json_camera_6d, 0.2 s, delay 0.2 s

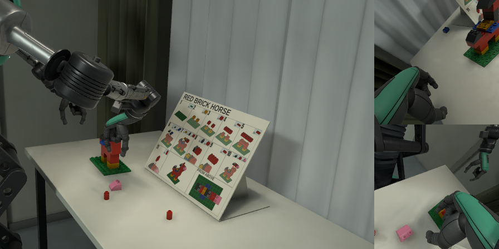R -221 80 1244, -6 96 27, -81 -21 55, 27, tips 15 18 124, 15 76 125, 6 44 74, -10 40 66, -22 39 59. L -435 -12 1535, -7 96 27, -95 2 -32, 28, tips 15 -17 124, 15 -77 125, 7 -44 74, -10 -40 66, -21 -39 60. Camera 537, 6 -96 -27
{"right": {"position": [-0.221, 0.080, 1.244], "rotation": [-0.587, 0.185, -0.788, -0.807, -0.211, 0.551], "gripper": 0.027, "thumb": [0.015, 0.018, 0.124], "index": [0.015, 0.076, 0.125], "middle": [0.006, 0.044, 0.074], "ring": [-0.010, 0.040, 0.066], "little": [-0.022, 0.039, 0.059]}, "left": {"position": [-0.435, -0.012, 1.535], "rotation": [0.313, 0.274, -0.909, -0.947, 0.025, -0.319], "gripper": 0.028, "thumb": [0.015, -0.017, 0.124], "index": [0.015, -0.077, 0.125], "middle": [0.007, -0.044, 0.074], "ring": [-0.010, -0.040, 0.066], "little": [-0.021, -0.039, 0.060]}}

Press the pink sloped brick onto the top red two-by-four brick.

{"right": {"position": [-0.216, 0.127, 1.226], "rotation": [-0.877, 0.071, -0.476, -0.476, -0.273, 0.836], "gripper": 0.028, "thumb": [0.015, 0.017, 0.124], "index": [0.016, 0.076, 0.125], "middle": [0.007, 0.043, 0.074], "ring": [-0.010, 0.040, 0.065], "little": [-0.021, 0.039, 0.059]}, "left": {"position": [-0.435, -0.012, 1.535], "rotation": [0.313, 0.275, -0.909, -0.947, 0.025, -0.319], "gripper": 0.028, "thumb": [0.015, -0.017, 0.124], "index": [0.015, -0.077, 0.125], "middle": [0.007, -0.044, 0.074], "ring": [-0.010, -0.040, 0.066], "little": [-0.022, -0.040, 0.059]}}
